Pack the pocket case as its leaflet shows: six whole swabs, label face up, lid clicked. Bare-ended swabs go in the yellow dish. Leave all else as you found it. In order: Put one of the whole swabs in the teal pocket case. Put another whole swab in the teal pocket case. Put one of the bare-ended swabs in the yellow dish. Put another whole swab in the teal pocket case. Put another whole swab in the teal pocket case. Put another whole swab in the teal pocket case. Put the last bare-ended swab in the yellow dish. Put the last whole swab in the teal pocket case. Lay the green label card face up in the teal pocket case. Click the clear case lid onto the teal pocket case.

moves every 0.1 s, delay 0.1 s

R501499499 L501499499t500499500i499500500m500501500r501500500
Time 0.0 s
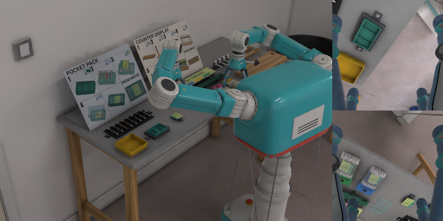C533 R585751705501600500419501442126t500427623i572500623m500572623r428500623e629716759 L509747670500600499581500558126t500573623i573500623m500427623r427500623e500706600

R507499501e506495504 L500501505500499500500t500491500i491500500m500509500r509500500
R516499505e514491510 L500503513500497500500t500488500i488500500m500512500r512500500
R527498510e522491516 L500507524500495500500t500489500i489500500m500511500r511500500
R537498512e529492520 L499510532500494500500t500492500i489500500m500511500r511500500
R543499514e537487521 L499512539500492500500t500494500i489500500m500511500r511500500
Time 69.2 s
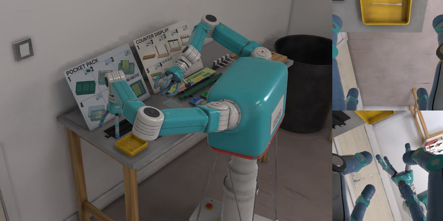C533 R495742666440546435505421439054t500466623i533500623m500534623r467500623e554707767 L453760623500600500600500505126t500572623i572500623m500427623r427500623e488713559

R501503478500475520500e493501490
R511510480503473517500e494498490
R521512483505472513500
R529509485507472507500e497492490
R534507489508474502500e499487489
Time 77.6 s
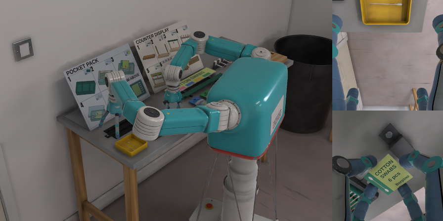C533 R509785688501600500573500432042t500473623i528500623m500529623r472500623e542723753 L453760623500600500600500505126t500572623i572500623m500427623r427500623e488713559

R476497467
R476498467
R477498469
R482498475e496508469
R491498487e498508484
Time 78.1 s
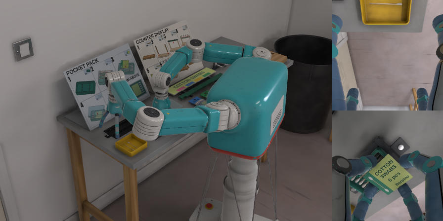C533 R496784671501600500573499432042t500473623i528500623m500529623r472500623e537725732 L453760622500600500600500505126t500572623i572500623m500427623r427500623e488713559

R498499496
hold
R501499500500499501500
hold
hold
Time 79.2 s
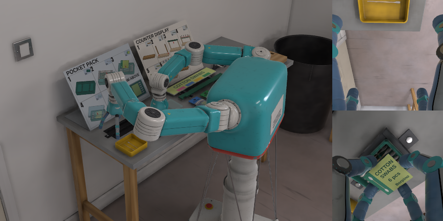C533 R494784668500600500574500433042t500473623i528500623m500529623r472500623e535726728 L454760619500600500600500508126t500572623i572500623m500427623r427500623e491712555

R501498506500502500500 L503499491500498500500 B500501521
R501499508500502500500 L502499492 B500502522
R502499510500503500500m500498499 L501499494 B500503522
R502499512500504500500 L501499496 B500504522
R502499513500504500500 L500499497 B500505521
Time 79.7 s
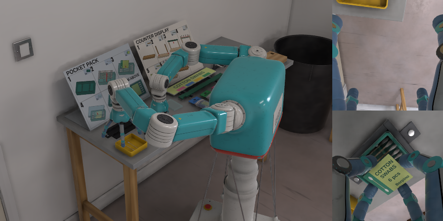C533 R494784666500600500576500435042t500473623i528500623m500529623r472500623e531726729 L458760606500600500599500517126t500572623i572500623m500427623r427500623e500712547

R501498512500505500500 B500506520
R502498511500504500500m500499500 L500498499 B500507518
R502499511500503500500 L499498500 B500508516
R502499510500503500500 L499498501 B501508514
R501498508500503500500 L499499503500501500500 B501509512
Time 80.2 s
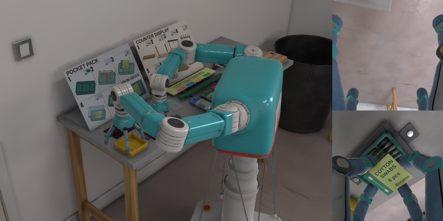C533 R495784667500600500576500435042t500473623i528500623m500528623r472500623e527726732 L462760597500600500597499523126t500572623i572500623m500427623r427500623e509712542

R501498505501502500500 L498499504 B501510507
R501498505501502500500 L497498505500502500500
R501499504500502500500 L497498505
R501499503 L498499505
R501499502 L499499504500501501500
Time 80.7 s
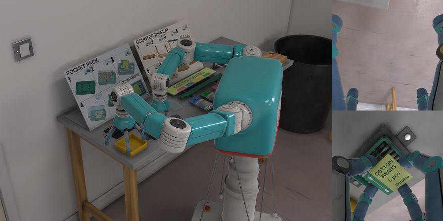C533 R495784668500600500574500433042t500473623i528500623m500529623r472500623e526726734 L462760597501600500597499523126t500572623i572500623m500427623r427500623e509713542

R501498502500501500500
L500499501
hold
hold
R497498496 B500500500
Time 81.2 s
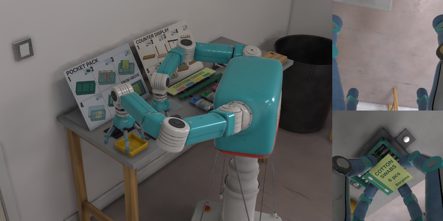C533 R495784669500600500574500432042t500473623i528500623m500529623r472500623e526726734 L462760598500600500597500523126t500572623i572500623m500427623r427500623e509713543

R494498493
R494498491
R493499492
R495499495
hold
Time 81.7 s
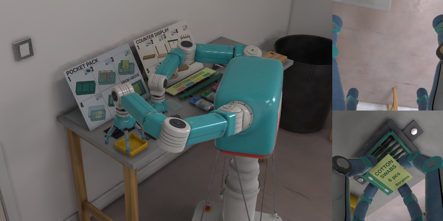C533 R493784665501600500574500432042t500473623i528500623m500529623r472500623e526726729 L462760597500600500597500523126t500572623i572500623m500427623r427500623e509713542

R501498500500500501500
hold
hold
R501502500
R500505500
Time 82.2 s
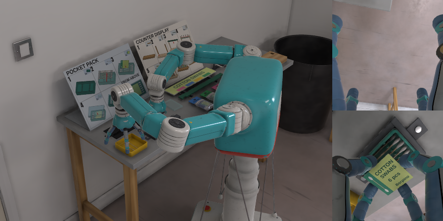C533 R492784665500600500574500432042t500473623i528500623m500529623r472500623e525726729 L462760598500600500597500523126t500572623i572500623m500427623r427500623e509713543

R500507500
R500508500500501500500
R500508500
R500506501
hold
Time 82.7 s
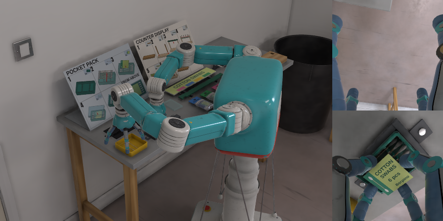C533 R491788665500600500573500432042t500473623i528500623m500529623r472500623e525728729 L462760598500600500597500523126t500572623i572500623m500427623r427500623e509713543

R501500500t500501500
Rt500501500m500499500r501500500
Rt500499500i501500500m500501500r499500500
Rt500498500i503500500m500502500r498500500
Rt500496500i504500500m500504500r496500500
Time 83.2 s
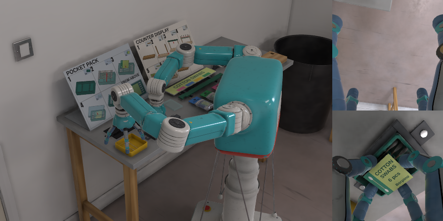C533 R491789665500600500573500432042t500473623i528500623m500529623r472500623e525729729 L462760598500600500597500523126t500572623i572500623m500427623r427500623e509713543

Rt500496500i502500500m500503500r497500500
Ri501500500m500501500
hold
Ri501500500
hold
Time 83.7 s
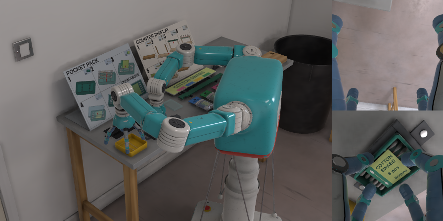C533 R491789665500600500573500432050t500468623i531500623m500532623r469500623e525729729 L462760598500600500597500523126t500572623i572500623m500427623r427500623e509713543

hold
hold
R500492500
R500484500t500496500i504500500m500504500r496500500
R502477504500499500500t500487500i512500500m500513500r487500500
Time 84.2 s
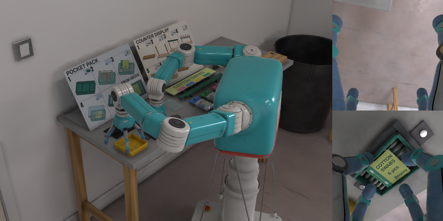C533 R491788665500600500573500432050t500468623i532500623m500532623r469500623e525728729 L462760598500600500597500523126t500572623i572500623m500427623r427500623e509713543

R504474511500497500500t500480500i520500500m500521500r479500500
R508475523500493500500t500480500i520500500m500520500r479500500
R512480536500488500500r486500500
R516488547500484500500
R518495555500481499500
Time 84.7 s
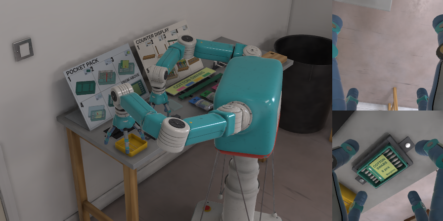C533 R494777675500600500580500440093t500446624i553500623m500553623r447500623e527721740 L462760598500600500597500523126t500572623i572500623m500427623r427500623e509713543

R520497560500480499500
R521498562501480500500m500501500
R521502559501480500500
R519508555500481499500
R516514548500484499500
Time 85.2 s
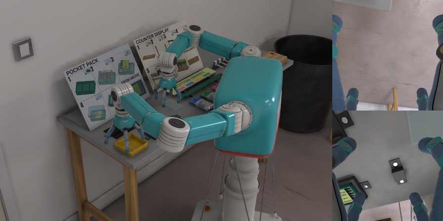C533 R505777710499600500597501476098t500444623i555500623m500555623r445500623e543722776 L462760598500600500597500523126t500572623i572500623m500427623r427500623e509713543

R513518538500487499500
R509518523501491500500
R505515510501496500500
R502508503
R501502501
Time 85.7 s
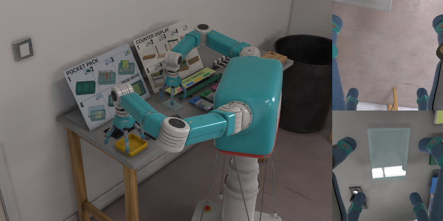C533 R510785724500600500600500493098t500444623i555500623m500555623r445500623e550727785 L462760598500600500597500523126t500572623i572500623m500427623r427500623e509713543

hold
hold
hold
R500501500
R500505501
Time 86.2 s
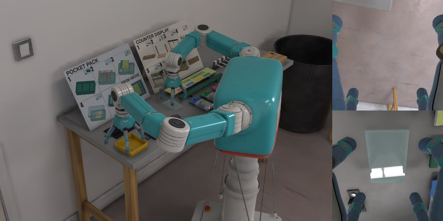C533 R510786725500600500600500493098t500444623i555500623m500555623r445500623e550727785 L462760598500600500597500523126t500572623i572500623m500427623r427500623e509713543

R500508501500499500500
R500510501
R500512500
R500513500
R501511500
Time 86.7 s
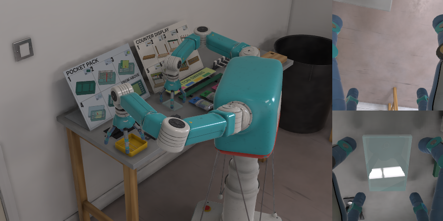C533 R510791725500600501600500494098t500444623i555500623m500555623r445500623e550730785 L462760598500600500597500523126t500572623i572500623m500427623r427500623e509713543

R501509500
hold
hold
R501500500500500500500
hold
